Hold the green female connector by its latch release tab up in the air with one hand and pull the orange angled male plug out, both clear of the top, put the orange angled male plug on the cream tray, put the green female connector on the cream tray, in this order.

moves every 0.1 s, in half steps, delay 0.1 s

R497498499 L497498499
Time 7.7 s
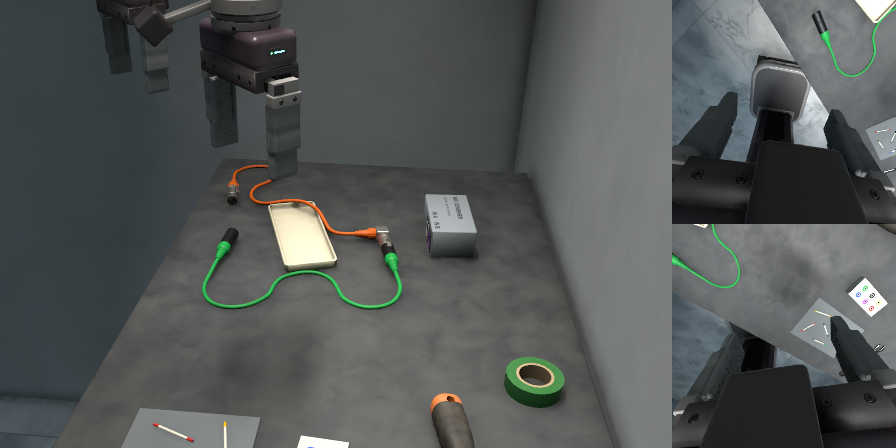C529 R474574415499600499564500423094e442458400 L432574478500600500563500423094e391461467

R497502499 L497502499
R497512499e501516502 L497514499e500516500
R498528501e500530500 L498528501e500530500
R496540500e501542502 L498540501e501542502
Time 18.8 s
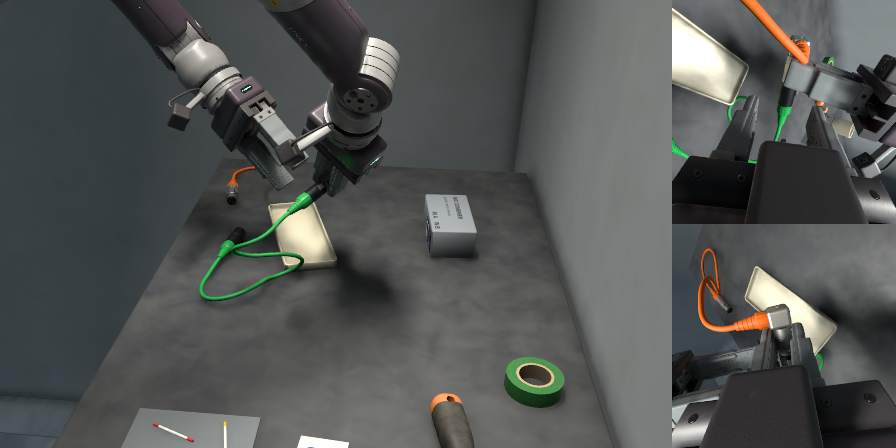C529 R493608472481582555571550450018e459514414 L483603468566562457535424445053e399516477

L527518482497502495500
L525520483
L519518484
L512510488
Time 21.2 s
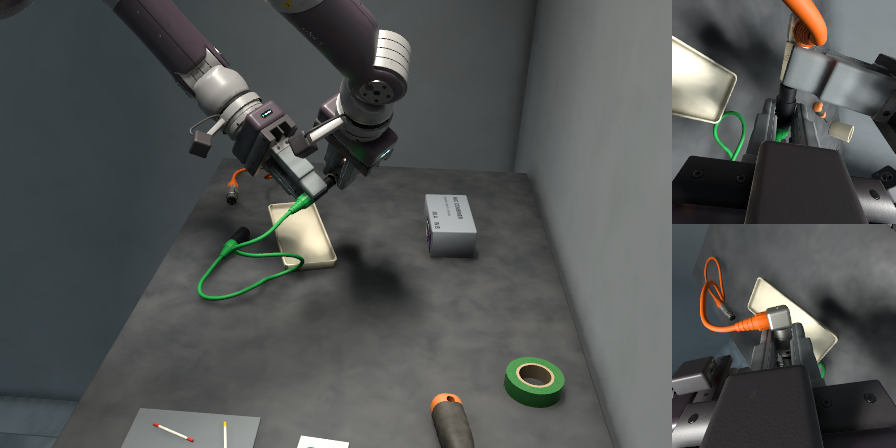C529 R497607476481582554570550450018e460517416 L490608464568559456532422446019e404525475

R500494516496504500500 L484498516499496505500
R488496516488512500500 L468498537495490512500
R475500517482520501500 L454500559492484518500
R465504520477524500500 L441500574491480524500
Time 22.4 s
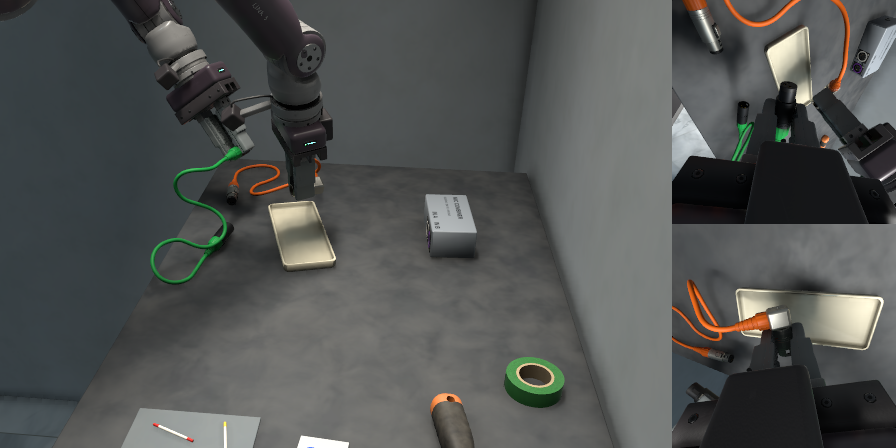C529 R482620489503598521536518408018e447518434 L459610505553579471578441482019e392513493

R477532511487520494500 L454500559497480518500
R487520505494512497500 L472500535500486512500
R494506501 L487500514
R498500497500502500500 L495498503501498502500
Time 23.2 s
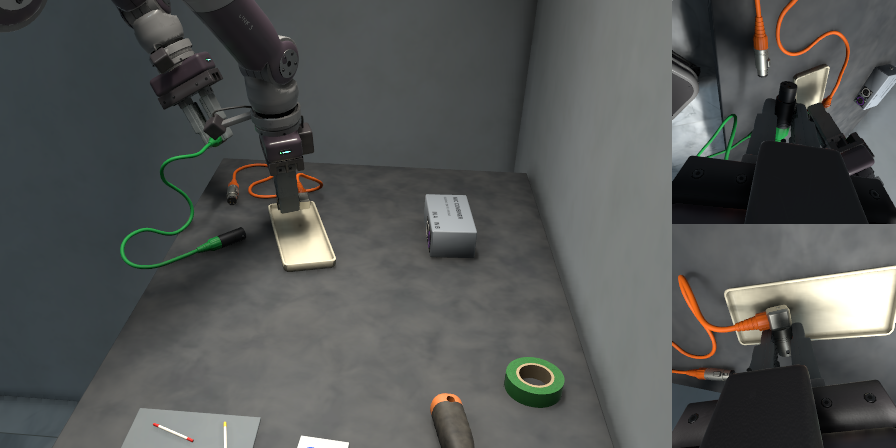C529 R478626491508599512524509403018e442525441 L451610516548584476586450494019e388511498

hold
R501498497 L500498496
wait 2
L499496498
hold
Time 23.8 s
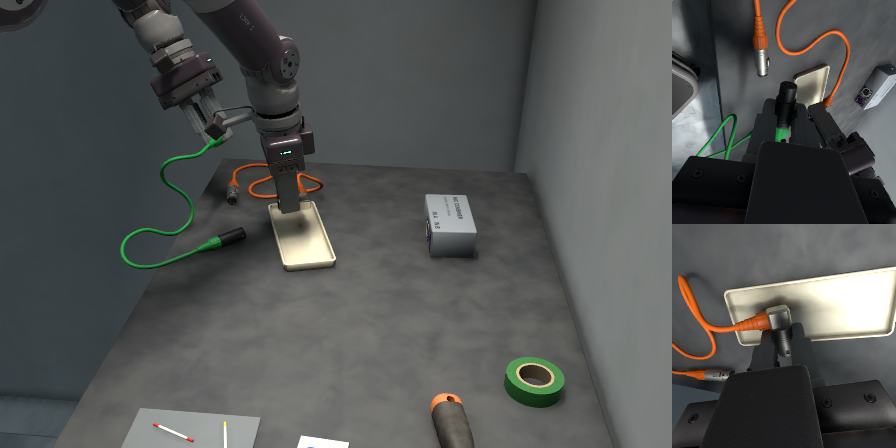C529 R478626491508599512524509403018e442525441 L451610516548584475586450494019e388511498

R499498498
R501506497500502500500
R501516497499504498500
R502524499499504498500
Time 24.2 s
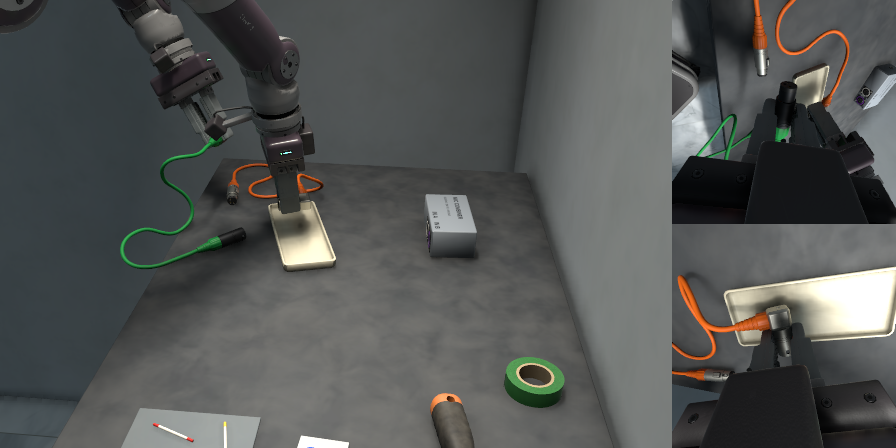C529 R478627491508599511523509403018e443525441 L451610516548584475586449494019e388511498

R502528499500504500500
R501528497
R501522497
R499514498
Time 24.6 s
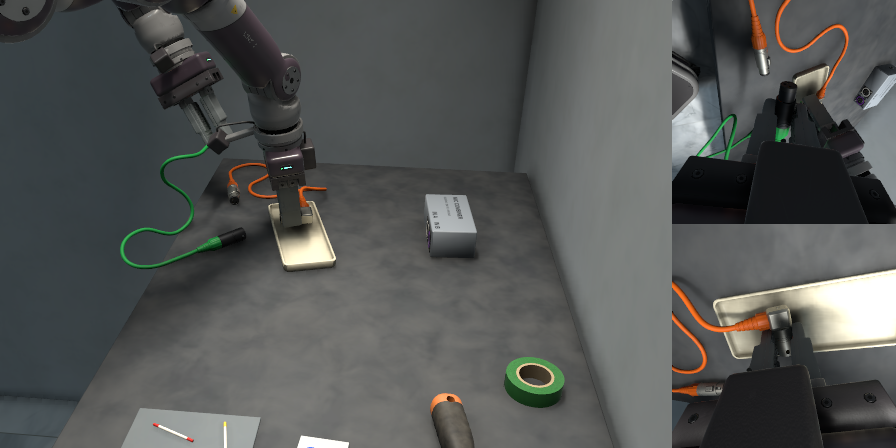C529 R479633491509599510521508403018e443530442 L451610516548584475586450494019e388511498

hold
R498504497
R498504497500500500500
hold
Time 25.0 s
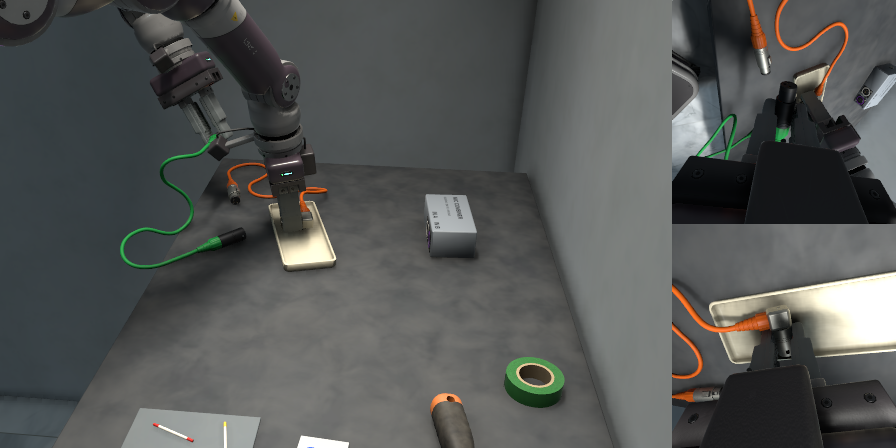C529 R479634491509599511521509403018e443532442 L451610516548584476586449494019e388511498

hold
R498504497498500501510
hold
hold
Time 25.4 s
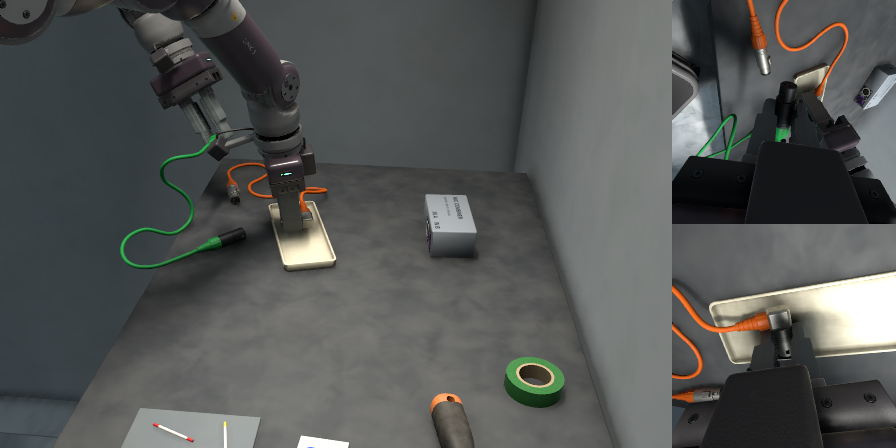C529 R479635491510599511521508403022e443532442 L451610516548584475586449494019e388511498

hold
R499496498
R499482498
R501462497 L501498497
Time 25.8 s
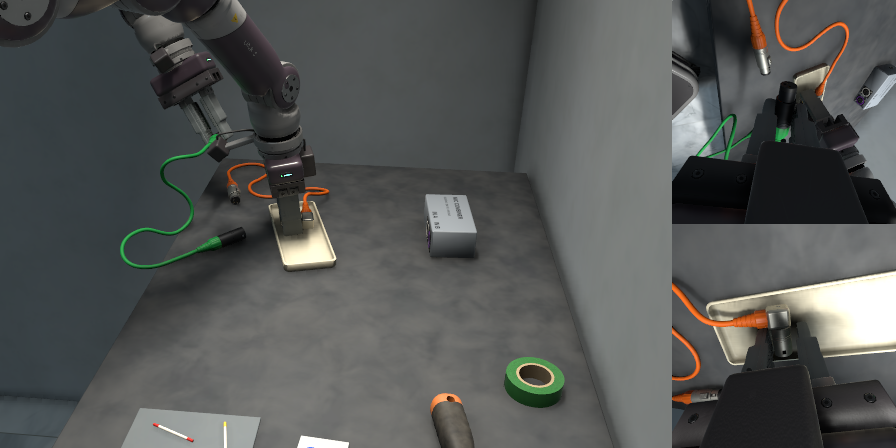C529 R479635491509599510521508402028e443532443 L451610516548584475586450494019e388511498

R505442488503502501500 L506498490499496503500
R511434475501506502507 L512498481500490507500
R525446448500512500500 L526500464498482513500
R538466422498518501513 L537500453498474517500
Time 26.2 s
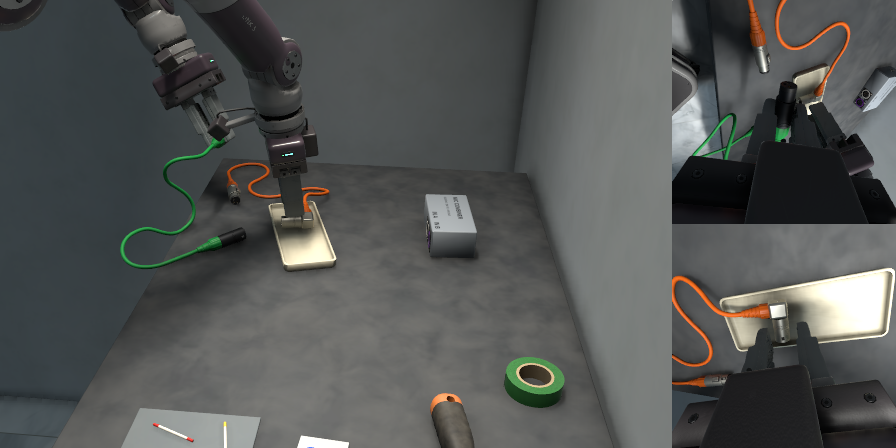C529 R480625489509599511519509402032e443523440 L453610514546585476587452497019e389511497

R549478405498522501500 L544502444498470520500
R553482400498524501510 L547504442499468522500
R554482397498526501500 L547512442499468519500
R554482397498526501510 L546522443499466519500
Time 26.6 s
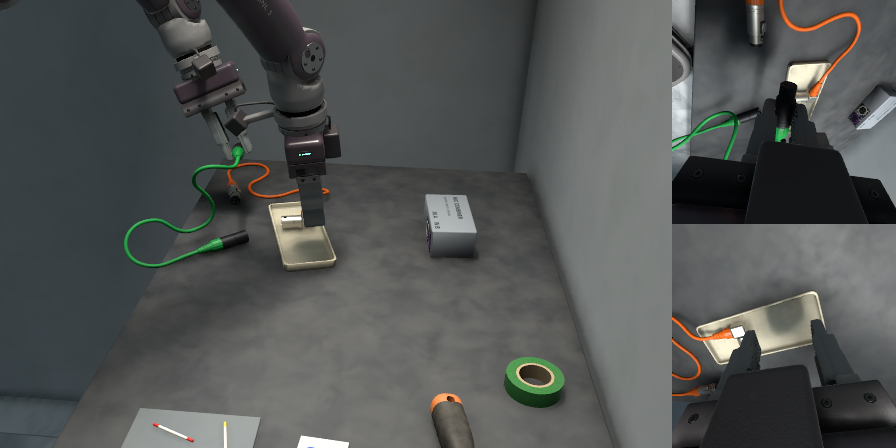C529 R490619471510599509504509400055e448514430 L462611504538591484592465516019e397510488

R552480398498526501500 L546528443501464518500
R552480398499526498509 L546530443501464518500
R554482397499526498500 L546530443502464515500
R554482397497524499510 L544530444504464514500
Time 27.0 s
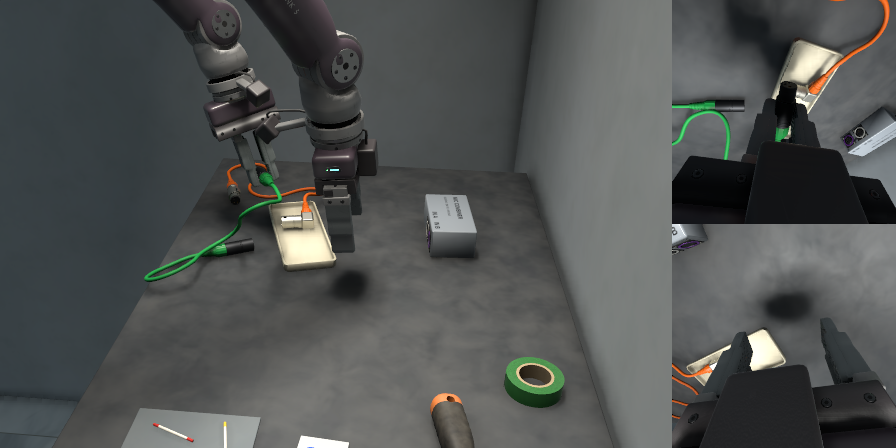C529 R501615450512599508485509402074e454509418 L472617492527596492589478539019e406516478

R552482398498524501500 L544530444504466514500
R551480401499526498510 L542528448504466514500
R544482412499522498500 L531524459503472510500
R535486429499518498500 L521518472503480505500
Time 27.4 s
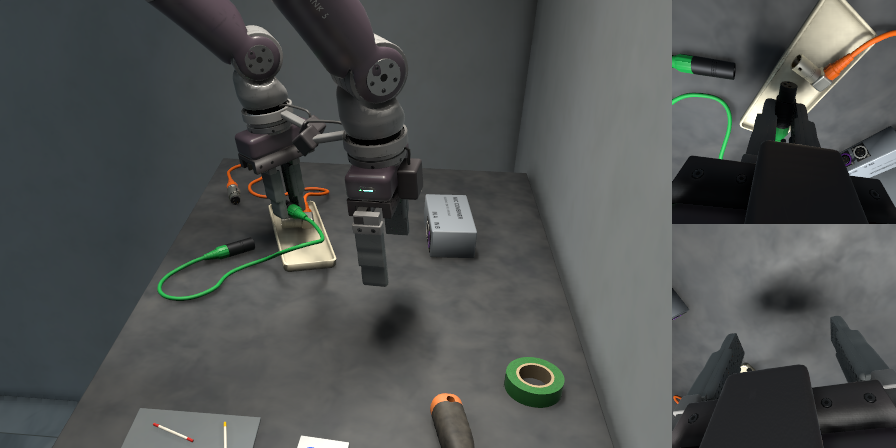C529 R512612429513599506468509406094e459506406 L481623480517599500579486560019e414529468

R521490456497512499500 L510510485
R507494480 L502502496500496500500
hold
L496498500500500500500
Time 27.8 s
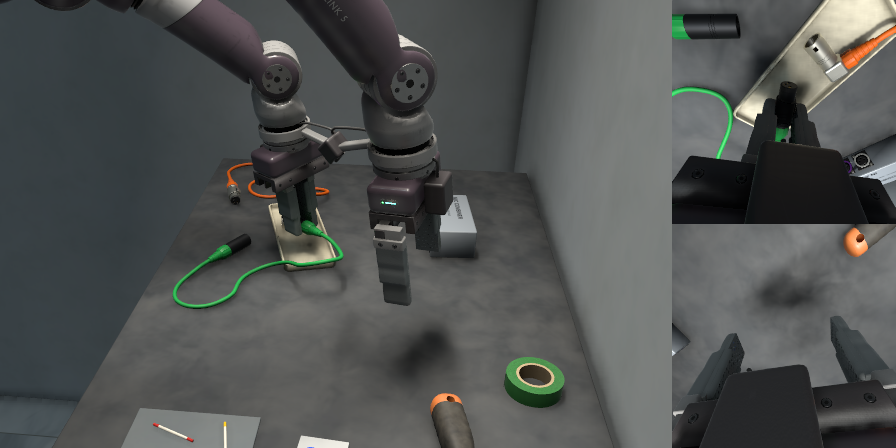C529 R517610419514599504460509409094e461506401 L485626476514599503574487567019e417536465

hold
L497498499
hold
hold
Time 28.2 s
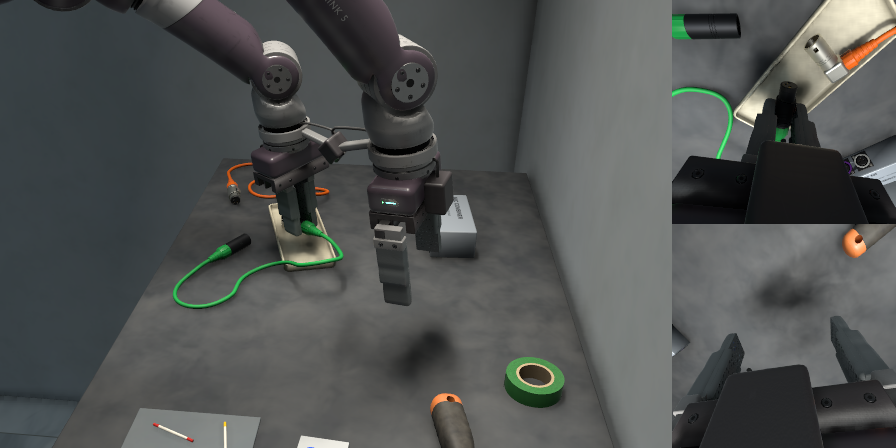C529 R517610419514599503460509409094e461506401 L485626476514599503574487567019e417536465

hold
R497496502 L495498503
hold
hold
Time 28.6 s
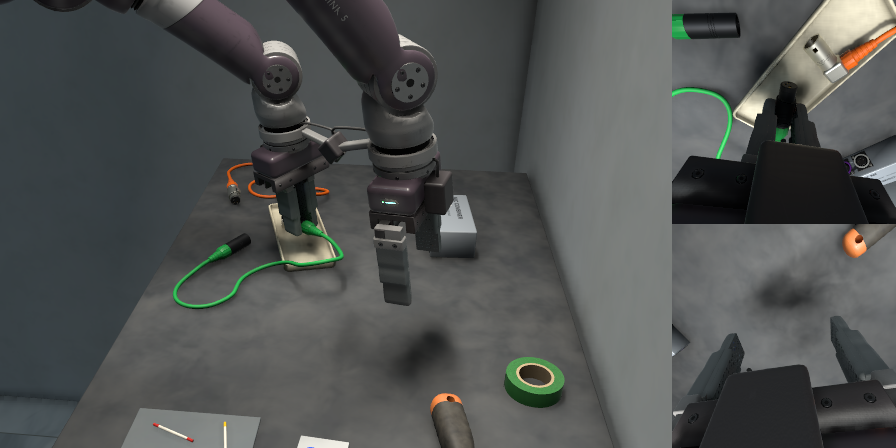C529 R517610419514599503460508409094e461506401 L485626476514599503574488567019e417536465

L496496500
hold
hold
hold
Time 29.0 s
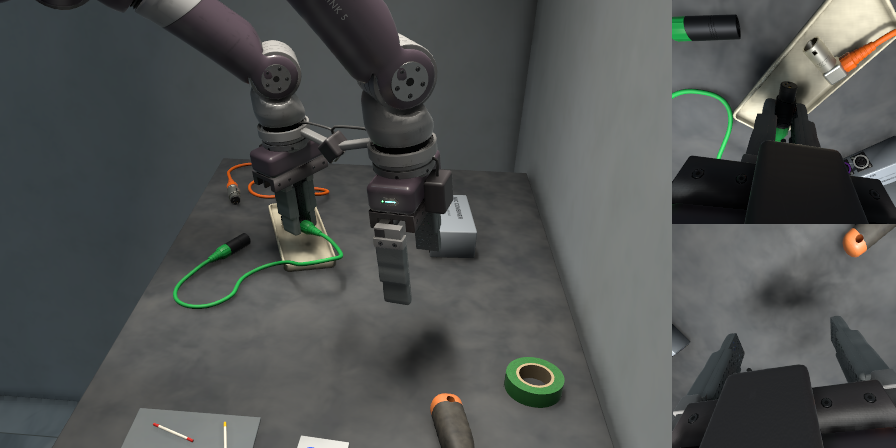C529 R517610419514599503460508409094e461506401 L484626476514599503574488567019e417535465

hold
hold
hold
hold
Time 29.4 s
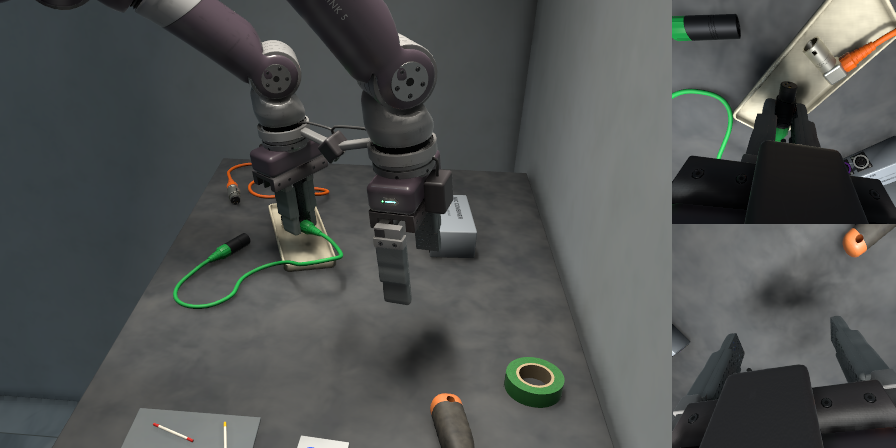C529 R517610419514599503460508409094e461506401 L484626476514599503574488567019e417535465

hold
hold
hold
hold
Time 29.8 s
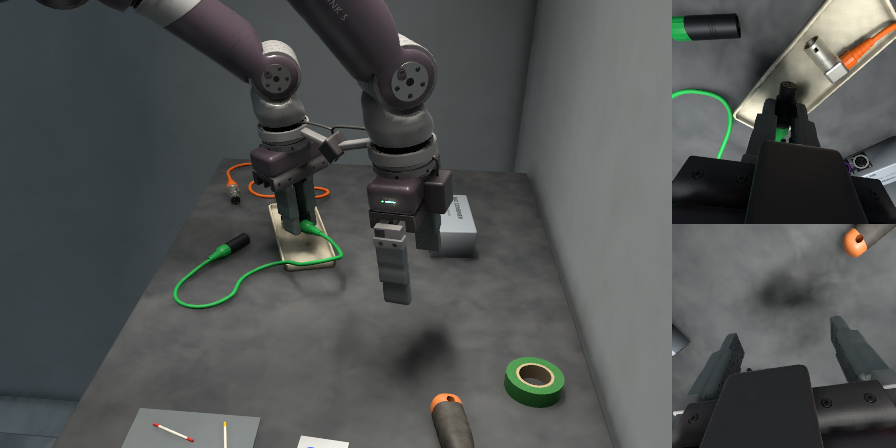C529 R517610419514599503460508409094e461506401 L484626476514599503574488567019e417535465

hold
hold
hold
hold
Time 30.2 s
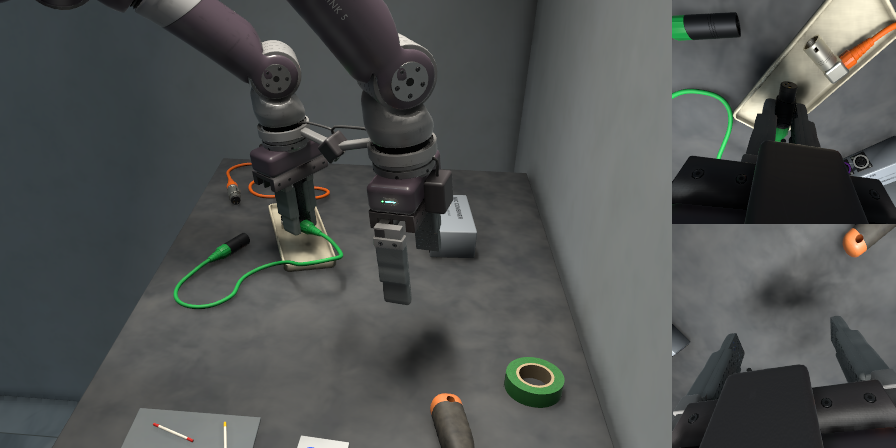C529 R517610419514599503460508409094e461506401 L484626476514599503574488567019e417535465

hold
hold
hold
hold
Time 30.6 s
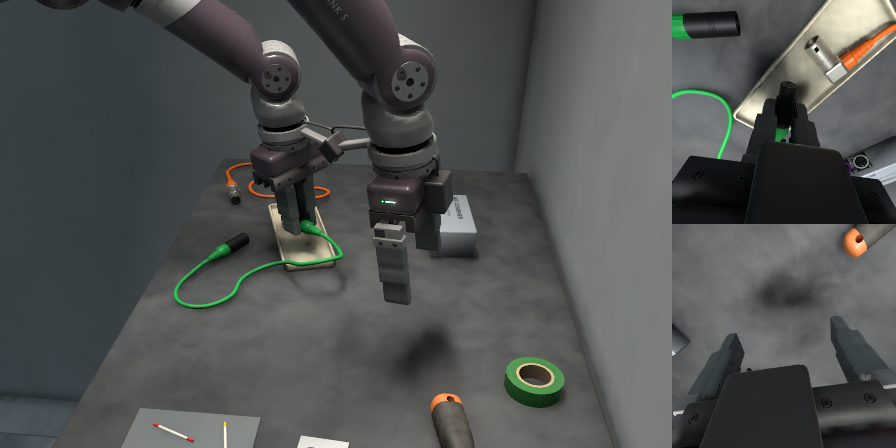C529 R517610419514599503460508409094e461506401 L484626476514599503574488567019e417535465

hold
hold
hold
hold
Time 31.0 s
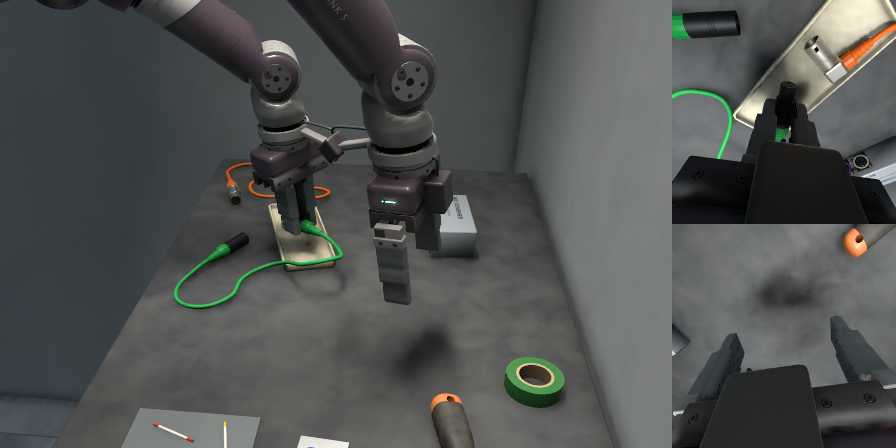C529 R517610419514599503460508409094e461506401 L484626476514599503574488567019e417535465

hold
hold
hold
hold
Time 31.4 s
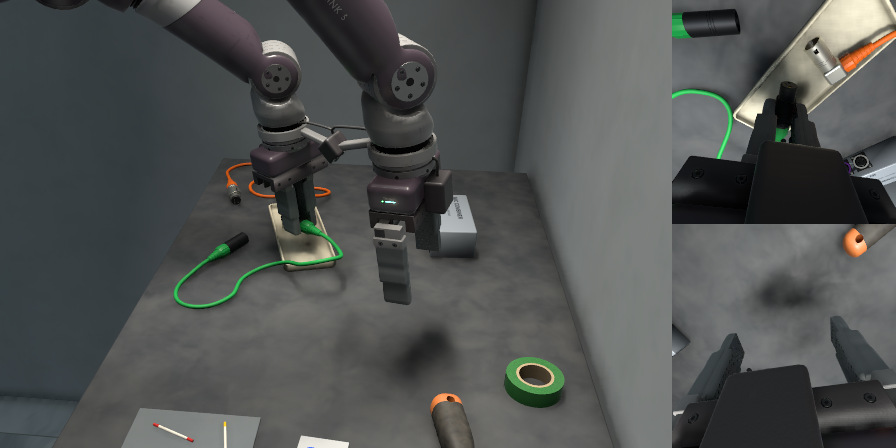C529 R517610419514599503460508409094e461506401 L484626476514599503574488567019e417535465

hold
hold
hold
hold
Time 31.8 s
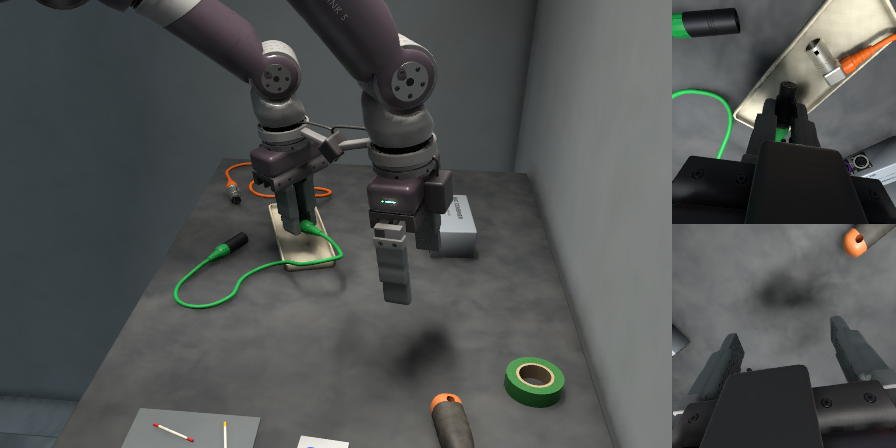C529 R517610419514599503460508409094e461506401 L484626476514599503574488567019e417535465

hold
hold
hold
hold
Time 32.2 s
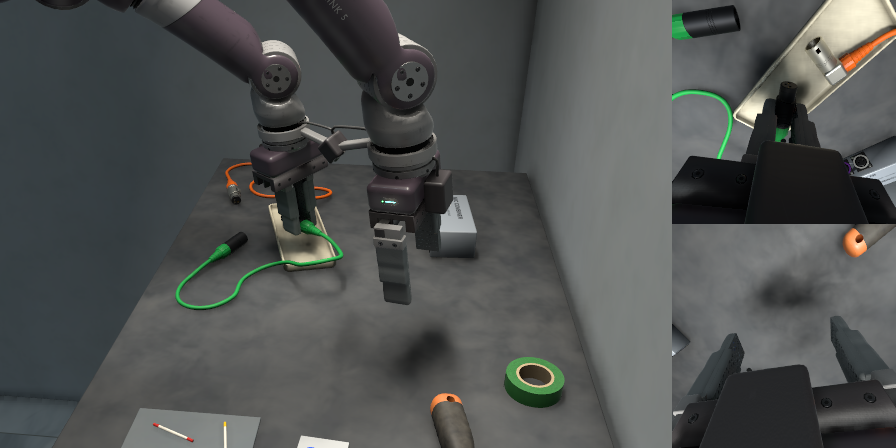C529 R517610419514599503460508409094e461506401 L484626476514599503574488567019e417535465

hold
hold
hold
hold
